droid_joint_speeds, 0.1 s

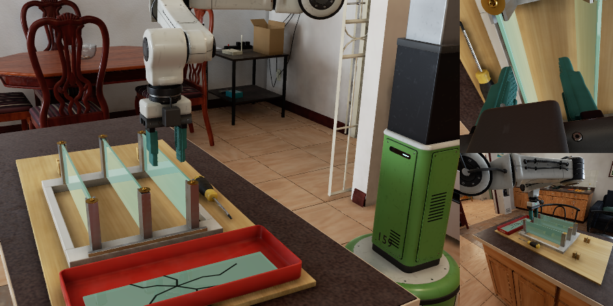R joints 29 92 -105 115 85 -75 -4, 797 163 168, 0 1 -100, 100 0 0, 48. Torso joints 564. Base. Camera 1111 1123 551, -40 -85 -35, -90 43 1

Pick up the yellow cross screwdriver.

[0.56, 0.02, -0.13, 0.74, -0.27, 0.03, 0.21, 0.49, 0.007, 0.000, 0.000, 0.00]
